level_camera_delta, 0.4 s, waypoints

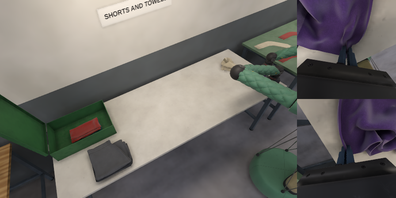R 1044 1302 1376, 0 100 0, -94 0 -34, 3. L 1011 1302 1186, 0 100 0, 93 0 -37, 6. Base. Camera 1317, -8 75 66, 99 11 0

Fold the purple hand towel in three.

R497501498500500500497 L495503501500500501501 B500500500
